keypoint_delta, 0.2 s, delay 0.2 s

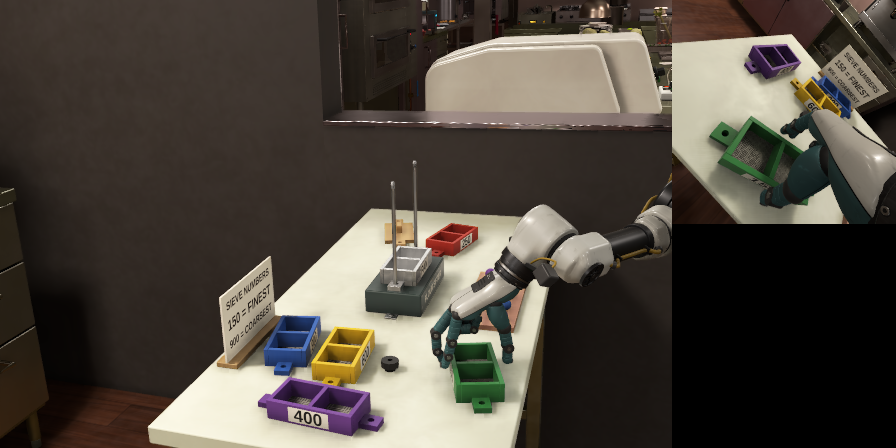R 193 573 1072, 0 100 0, -100 0 4, 84, tips 15 -3 125, 23 95 127, 7 97 126, -10 41 66, -22 39 59. Base. Camera 1375, -1 31 95, 100 5 0

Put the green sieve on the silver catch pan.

R500514499489500501512500500t500515502i500501500m500493500r500500498l500500498 B500500500
